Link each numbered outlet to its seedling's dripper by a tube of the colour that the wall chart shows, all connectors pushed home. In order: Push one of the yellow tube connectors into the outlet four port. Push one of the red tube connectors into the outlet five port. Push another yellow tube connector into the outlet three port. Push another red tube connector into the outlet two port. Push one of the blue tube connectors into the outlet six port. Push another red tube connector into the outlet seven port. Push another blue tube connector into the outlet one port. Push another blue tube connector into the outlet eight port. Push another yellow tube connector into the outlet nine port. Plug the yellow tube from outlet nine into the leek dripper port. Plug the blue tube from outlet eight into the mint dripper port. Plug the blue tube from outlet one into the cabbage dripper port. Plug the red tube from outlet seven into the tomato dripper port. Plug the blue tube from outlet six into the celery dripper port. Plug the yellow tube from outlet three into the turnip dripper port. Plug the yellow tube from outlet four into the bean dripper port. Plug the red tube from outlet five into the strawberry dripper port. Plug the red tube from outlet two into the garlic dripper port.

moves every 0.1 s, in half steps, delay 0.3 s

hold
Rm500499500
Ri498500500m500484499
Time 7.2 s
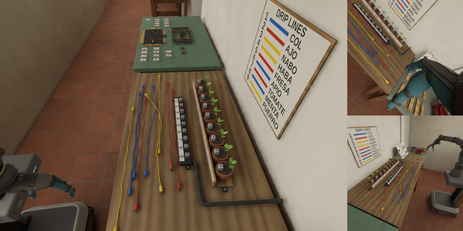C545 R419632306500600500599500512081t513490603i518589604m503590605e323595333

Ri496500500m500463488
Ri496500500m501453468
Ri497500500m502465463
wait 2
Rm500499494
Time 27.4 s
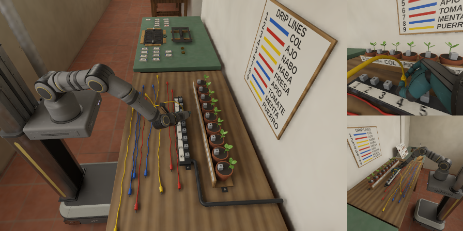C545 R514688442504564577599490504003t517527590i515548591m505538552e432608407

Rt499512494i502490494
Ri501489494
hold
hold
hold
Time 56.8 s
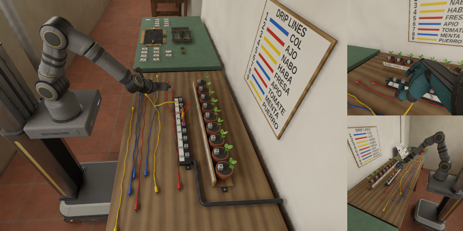C545 R485654457499572570600500501013t515522590i514557591m505537562e401570425

hold
hold
hold
R488502515500498500500
R475504532501494502500
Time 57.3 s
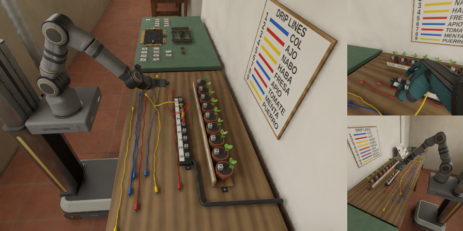C545 R484655461499572569600500501013t515522590i514557591m505537562e400570427

R457510560502486503500
R447518578503480505500
R444536587503476505500
R444556584504474507500
R447580573504472507500
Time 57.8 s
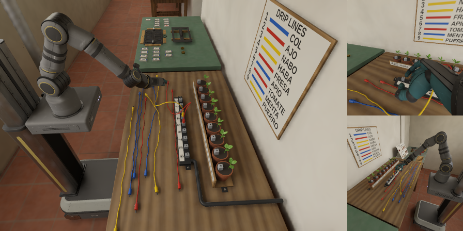C545 R479656468495572570600501506013t515522590i514557591m505537562e399569429

R452596559504472507500
R460608546505472504500
R467614537505474504500
R477616531503478505500
R481610526503482505500
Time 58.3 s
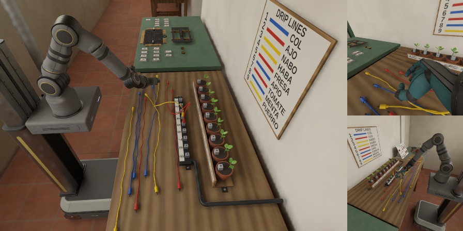C545 R467670484479569569597505525013t515522590i514557591m505537562e410576431

R487592520
R491570513
R495542508
hold
hold
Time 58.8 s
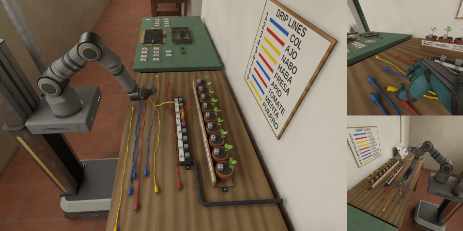C545 R462692490467567567592507538013t515522590i514557591m505537562e424592432

hold
hold
R492504510500490500500
R483510522500480500500
R478516533500474500500
R477522535500476500500
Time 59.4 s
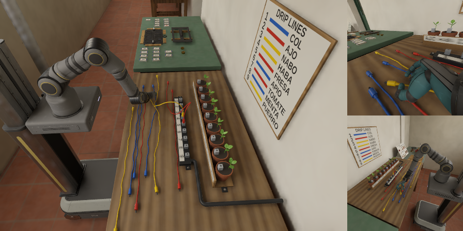C545 R462696491467567567592507538013t515522590i514557591m505537562e425594432

R484524527500484500500
R490524514
R497516502500496500500
hold
R499506498m500500501
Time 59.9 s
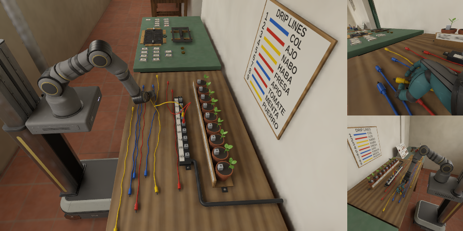C545 R457700497457567561585507552013t515522590i514557591m505537562e428599435

hold
hold
hold
Rt500505501i500496501
R499504498
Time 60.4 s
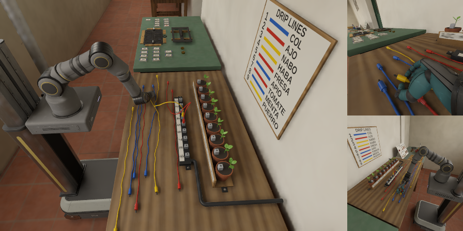C545 R457701497457567561585506553012t515522590i515557591m505536562e428600435

hold
Rt500502500i501495501
Ri500495500
Rt500502499i500499500
Rt500502500i500502500
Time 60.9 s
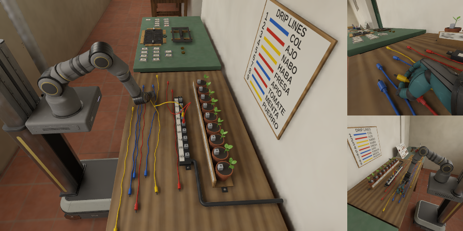C545 R457701497457567561585507553006t515526591i515553592m505536562e428600435

Rt500499500i500499500
Rt500500499i501496499
Rt500503498i501493498m500500498
Rt500506497i501493497m500500497
Ri501494497
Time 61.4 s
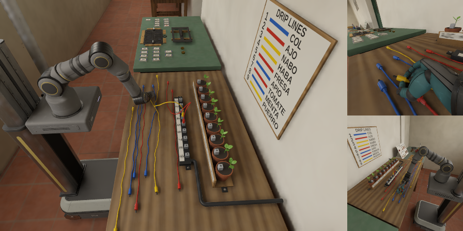C545 R457701497457567560585507553004t515527591i515551592m505536562e428599435

Ri501494497m500500497
hold
Rm500500497
hold
hold
